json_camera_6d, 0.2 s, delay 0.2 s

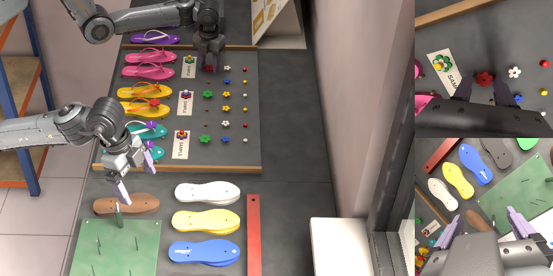R -166 108 1454, 26 74 63, -49 66 -57, 94. L 6 -245 2076, 1 73 69, 88 32 -35, 43. Base. Camera 2080, -1 -73 -69
{"right": {"position": [-0.166, 0.108, 1.454], "rotation": [0.832, 0.161, -0.531, -0.492, 0.657, -0.572], "gripper": 0.094}, "left": {"position": [0.006, -0.245, 2.076], "rotation": [0.470, -0.611, 0.636, 0.882, 0.317, -0.348], "gripper": 0.043}, "base": [0.000, 0.000, 0.000]}

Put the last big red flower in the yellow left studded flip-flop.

{"right": {"position": [-0.166, 0.108, 1.454], "rotation": [0.832, 0.161, -0.531, -0.492, 0.657, -0.572], "gripper": 0.094}, "left": {"position": [0.006, -0.245, 2.076], "rotation": [0.476, -0.609, 0.634, 0.880, 0.316, -0.356], "gripper": 0.025}, "base": [0.000, 0.000, 0.000]}
